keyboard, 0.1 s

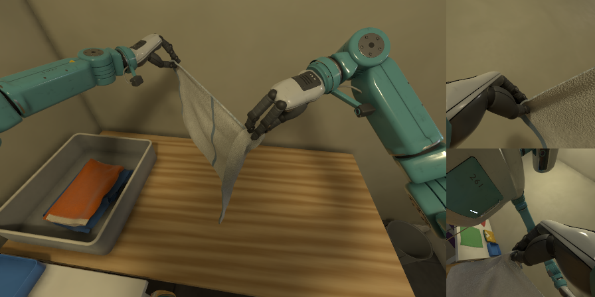R 64 248 287, -56 83 -4, -69 -50 -52, 0, tips 16 39 125, 22 51 126, 5 49 125. L -153 249 626, 51 66 55, -33 74 -58, 0, tips 15 -36 125, 22 -51 126, 5 -48 125. Base. Head 6 46. Camera 764, 0 72 70, 100 0 0

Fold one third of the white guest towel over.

R> f10 L> f10
